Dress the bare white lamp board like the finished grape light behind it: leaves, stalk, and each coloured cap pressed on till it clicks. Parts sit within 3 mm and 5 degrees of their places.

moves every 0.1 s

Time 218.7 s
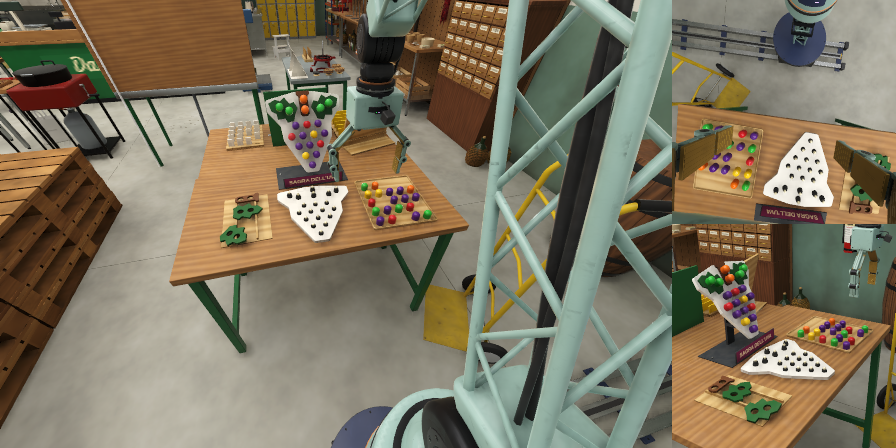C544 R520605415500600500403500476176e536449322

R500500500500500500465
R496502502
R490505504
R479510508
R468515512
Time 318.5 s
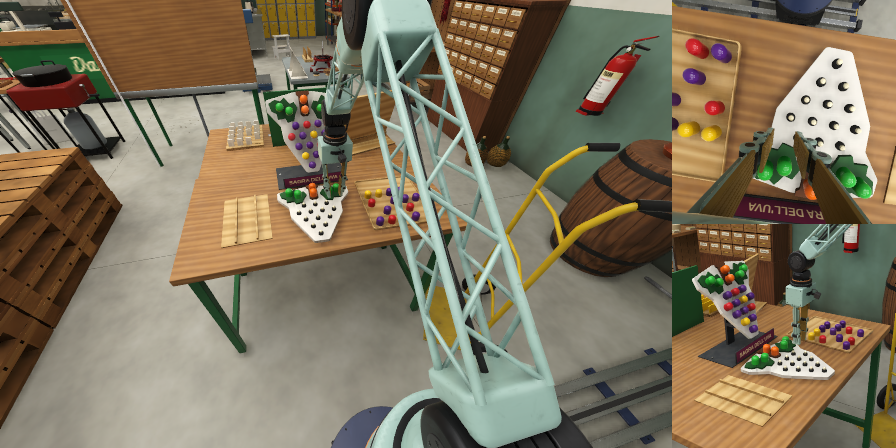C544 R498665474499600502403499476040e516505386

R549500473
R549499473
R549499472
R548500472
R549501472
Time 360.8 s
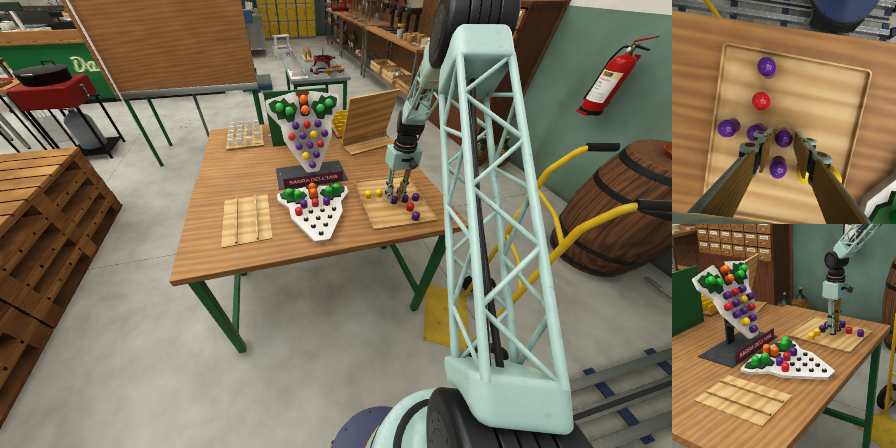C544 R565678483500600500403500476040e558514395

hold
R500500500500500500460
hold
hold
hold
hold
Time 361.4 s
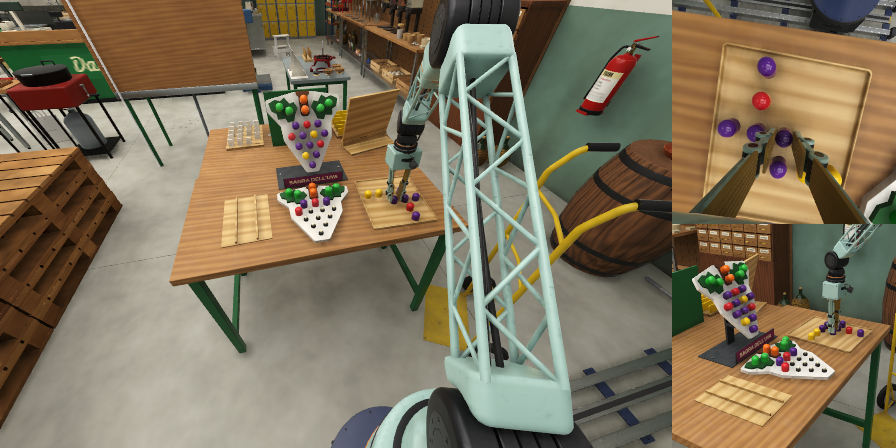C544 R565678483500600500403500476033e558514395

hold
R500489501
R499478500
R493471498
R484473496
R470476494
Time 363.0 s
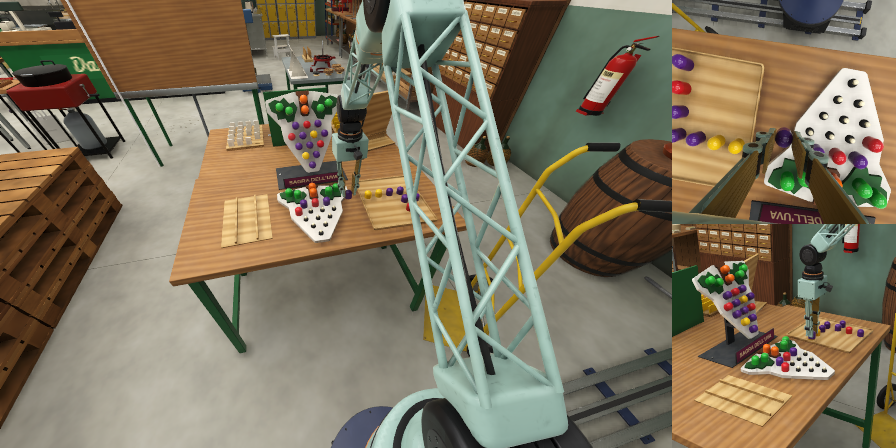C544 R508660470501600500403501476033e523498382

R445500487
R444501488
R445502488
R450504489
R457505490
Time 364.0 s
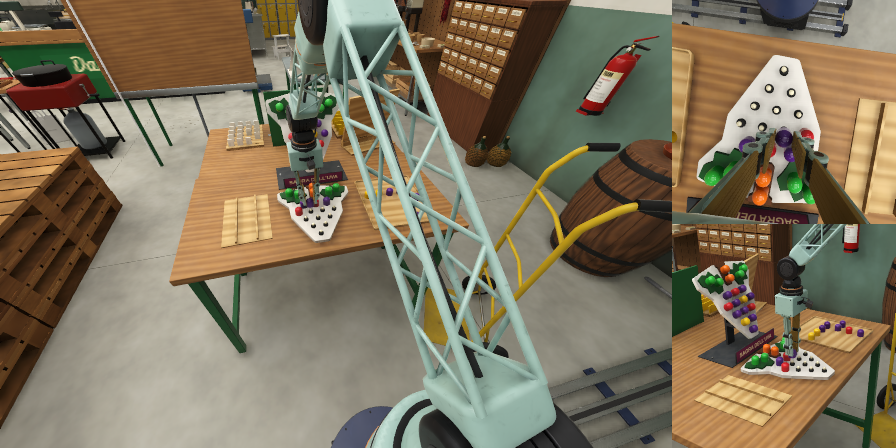C544 R469665461501600500403501476033e500502379

hold
R500501500
hold
hold
hold
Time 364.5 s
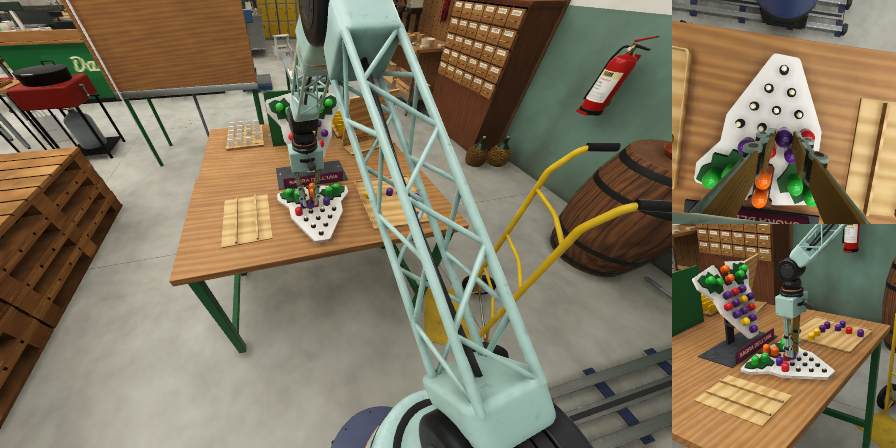C544 R469666461500600500403500476033e500502379

R500507500
R500515500
R499519500
R500517500
R500511500
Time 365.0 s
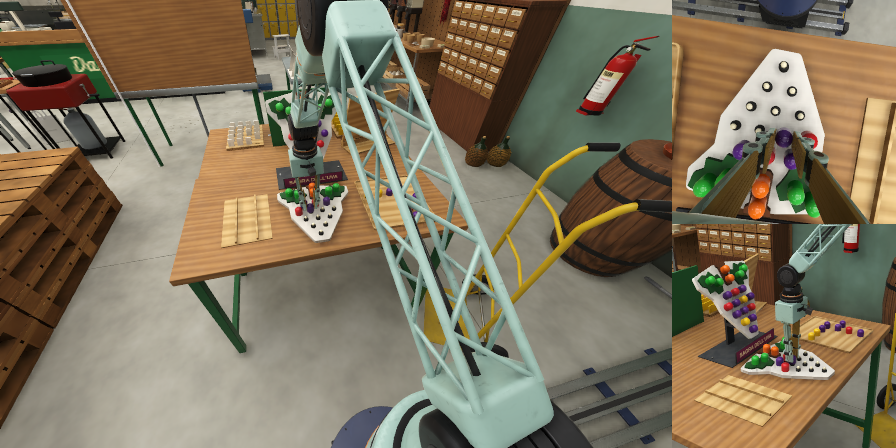C544 R469672461500600500403500476033e499506382

R500506500500500500510
R500501500500500500506
hold
R500500500
hold
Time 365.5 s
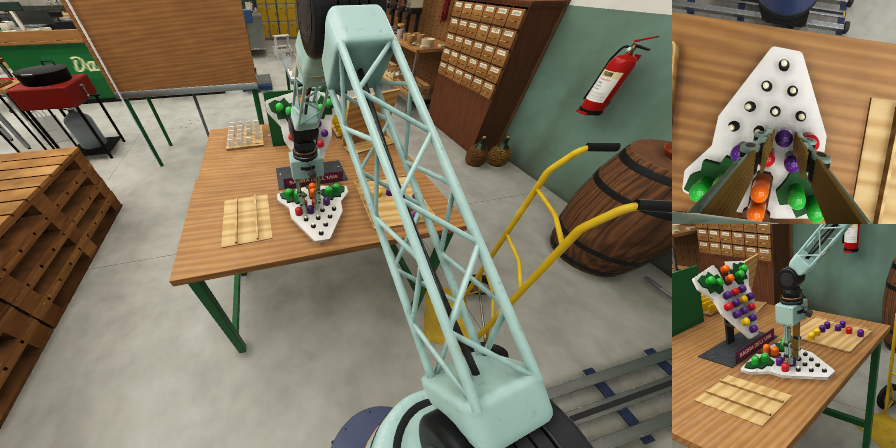C544 R469674461500600500403500476039e499507382

hold
hold
R500492500
R500486501
R500486500
R500494500
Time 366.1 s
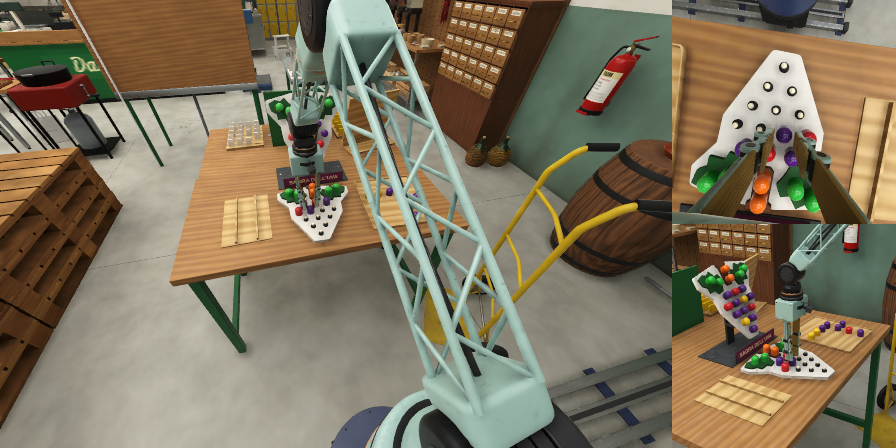C544 R469670462500600500403500476039e499504381

hold
R500500500500500500461
hold
R500500500
hold
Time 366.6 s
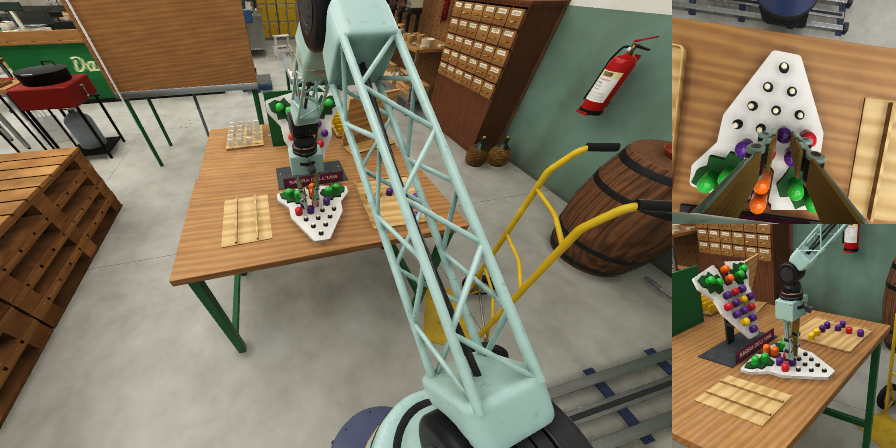C544 R469669462500600500403500476019e499504381

hold
hold
R500501500
R500506500
R500511500
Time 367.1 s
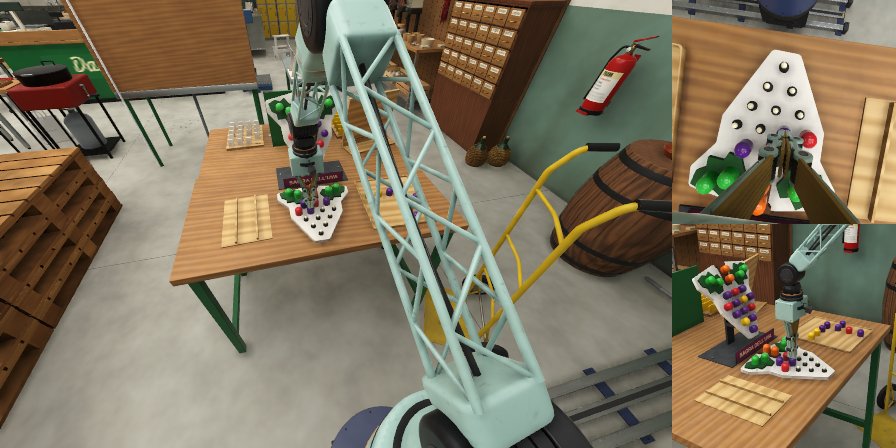C544 R469671462500600500403500476000e499505381

R500514500
R500516500
R500517500
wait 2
R500503500
R501491500500500500534
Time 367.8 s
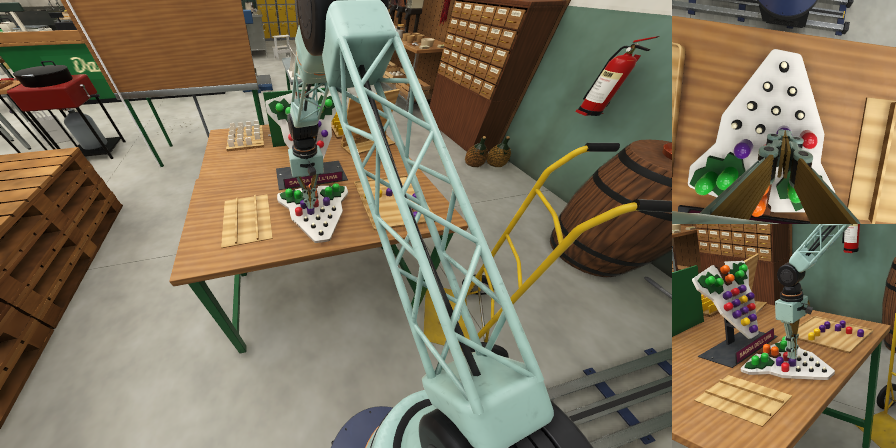C544 R469671462500600500403500476000e499505382

R507487503
R515487507
R527493514
R538494518
R546495522
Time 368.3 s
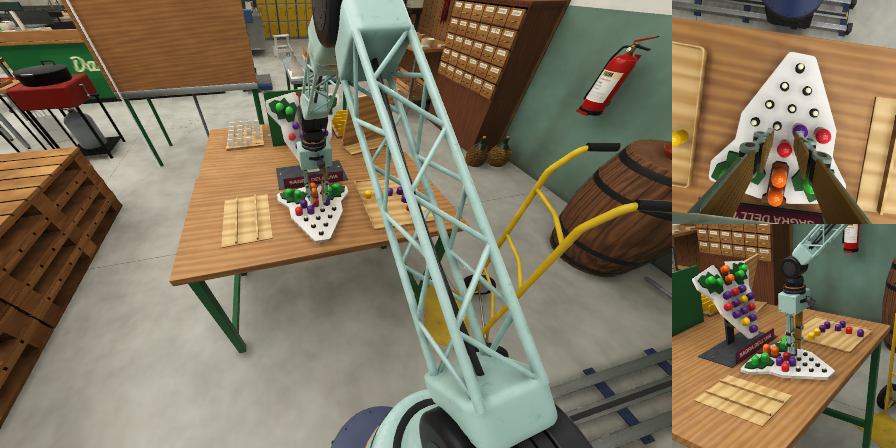C544 R480666467500600500403500476040e506503382

R549498523
R550499524
R551500524
R551501524
R551501524
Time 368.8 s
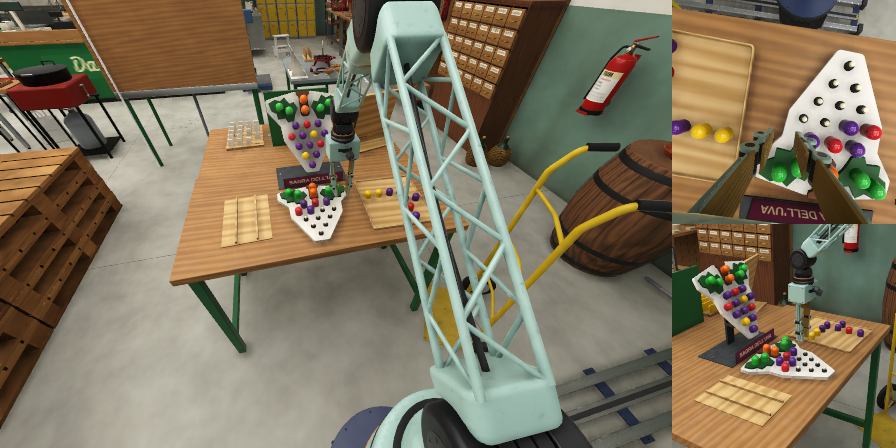C544 R503665478499600499403499476040e522507389

R550500524
R550502523
R546505522
R540506519
R530507515
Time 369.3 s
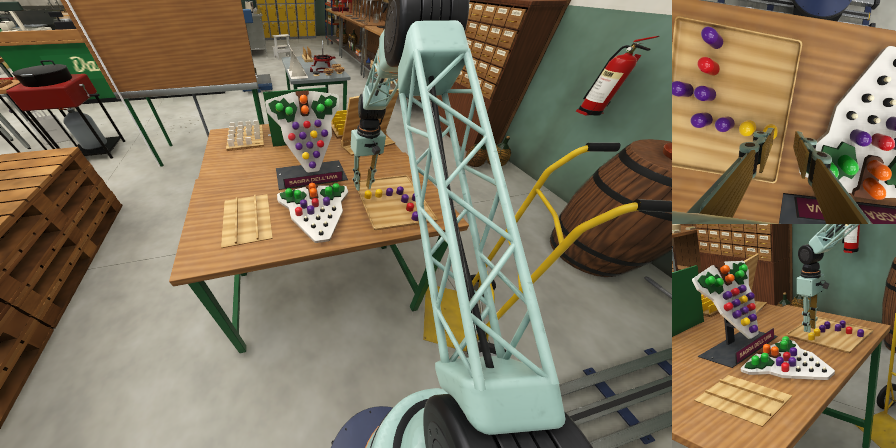C544 R530666491499600499403499476040e537514395

R519509509
R509509504
R502509501
R499507500
R499504500
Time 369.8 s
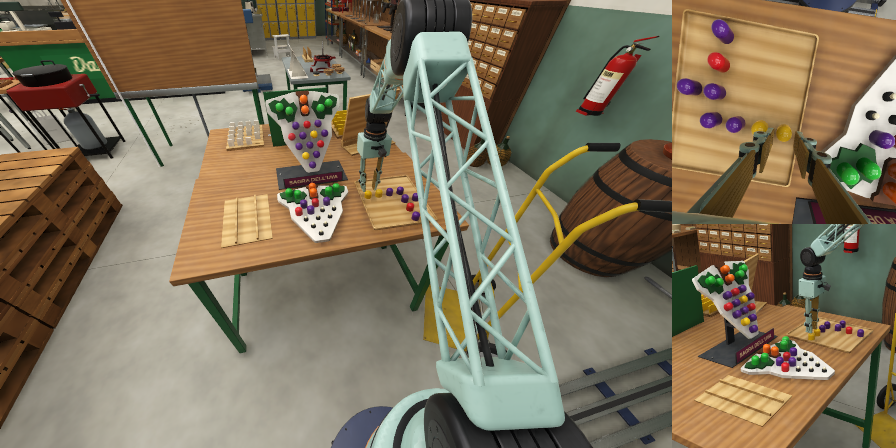C544 R535671493500600500403500476040e540518397

hold
hold
hold
R500507500
R500513500
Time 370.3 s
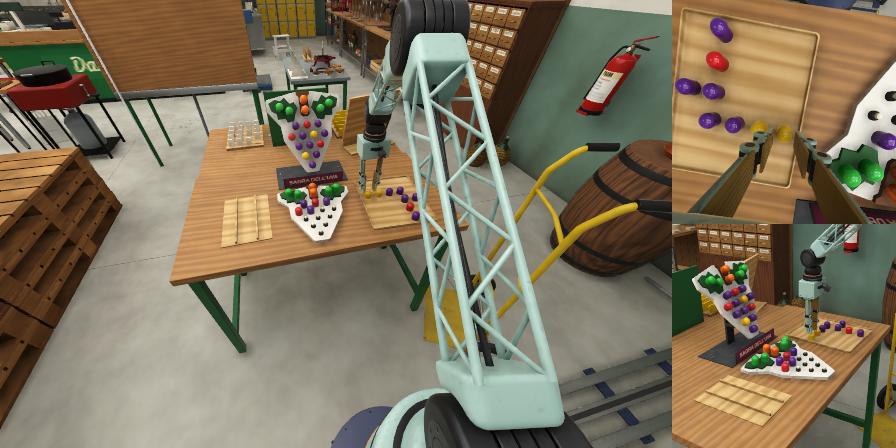C544 R535673493500600500403500476040e540518398

R500517500
R500513499
R500508500
hold
hold
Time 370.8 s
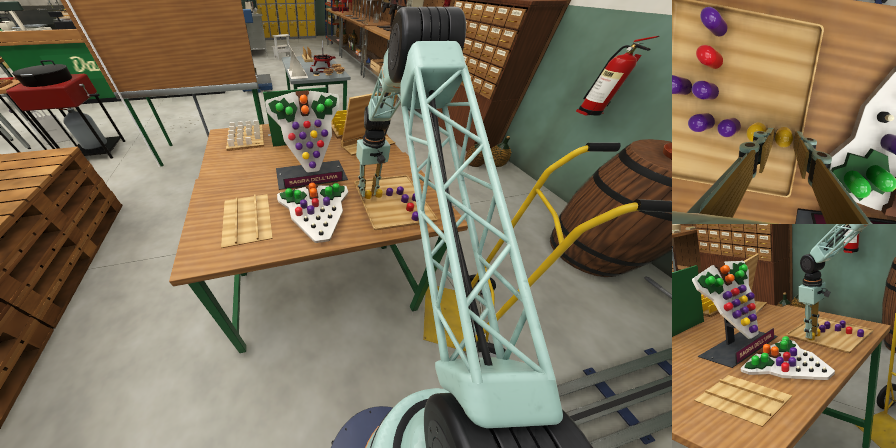C544 R535678493500600500403500476040e540521399

R500500500500500500460
hold
hold
hold
hold
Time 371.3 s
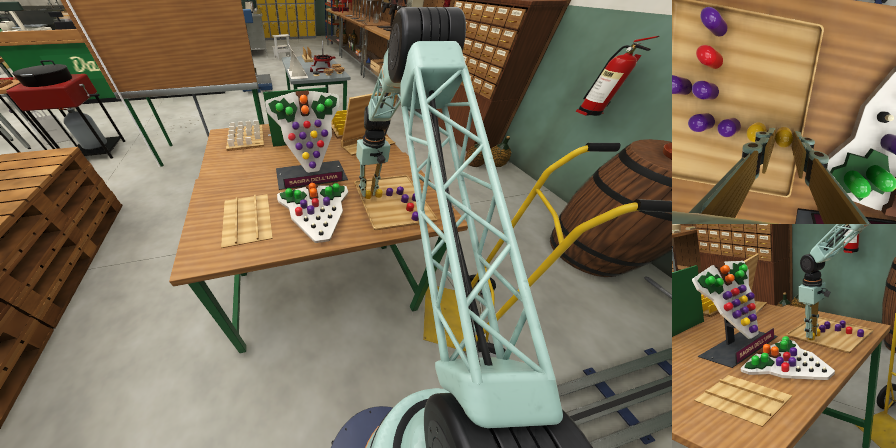C544 R535678493500600500403500476033e540521399

hold
hold
hold
R500489500
R499479499
R493471496
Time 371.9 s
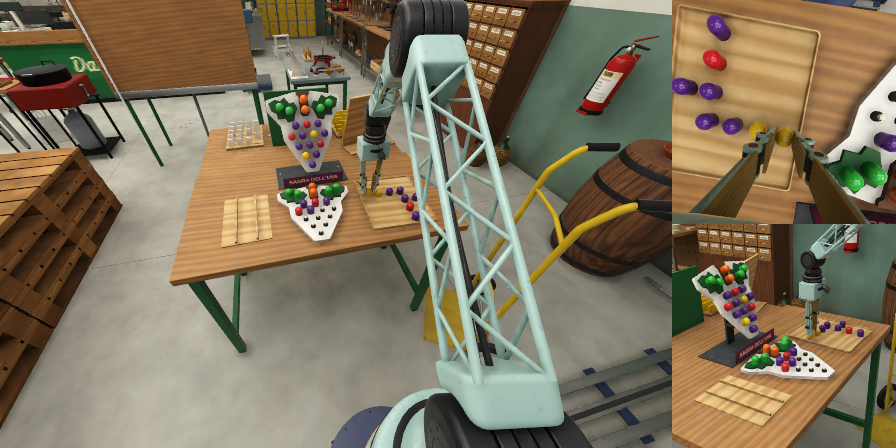C544 R535672493500600501403500476033e539519398

R486472493
R474475486
R464478480
R456485476
R452490474
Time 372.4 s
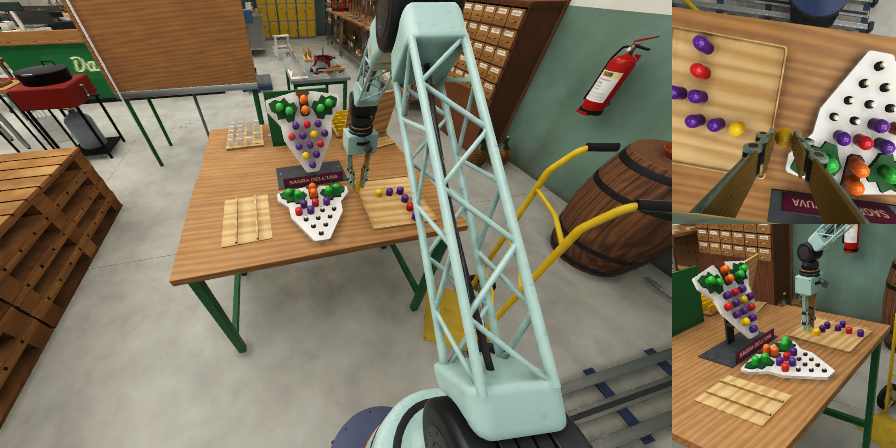C544 R521661485501600501403501476033e531507390

R451496474
R452499474
R452501474
R453502474
R456502476
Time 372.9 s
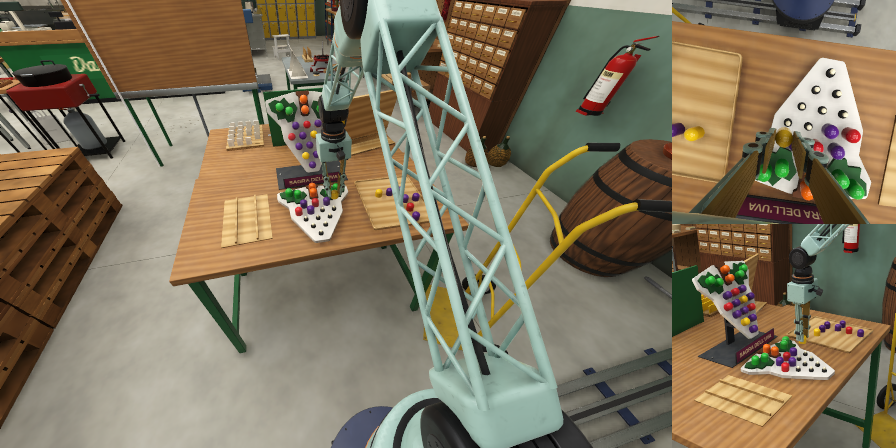C544 R493661470501600501403501476033e516500383

R461505479
R471506484
R481507490
R492508496
R498509499
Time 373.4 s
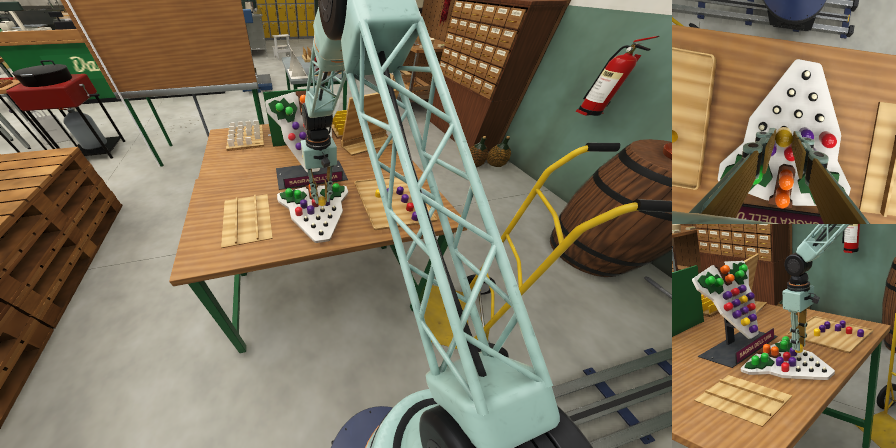C544 R482664464501600500403501476033e507500380

R500507500
R500504500
hold
hold
hold
R500507500
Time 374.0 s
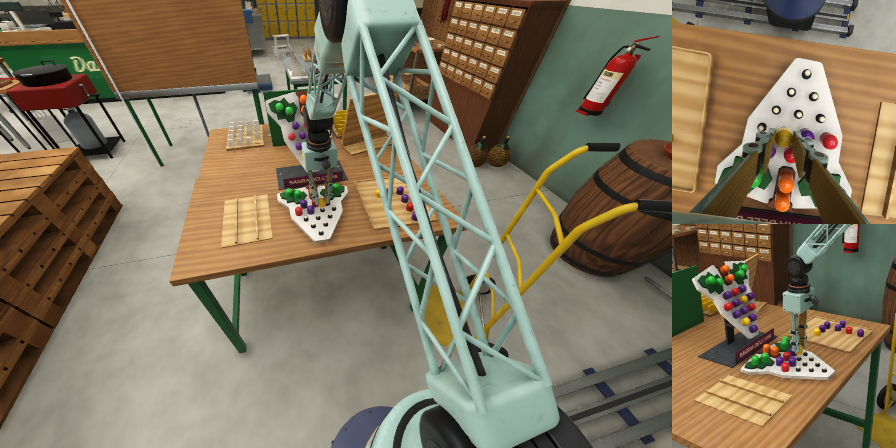C544 R482666464500600500403500476033e507501381

R500515499
R500520500
R500517500
R501511500
R500506500500500500510
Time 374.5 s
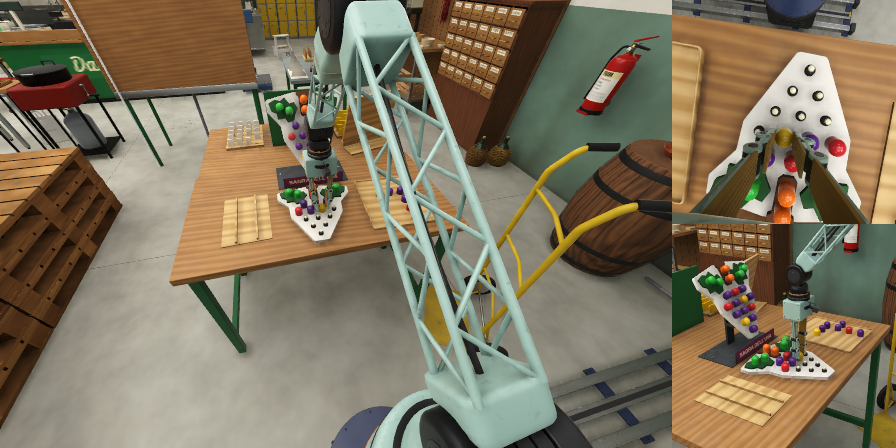C544 R482674464500600500403500476033e507506384

R500501500500500500506
hold
hold
hold
hold
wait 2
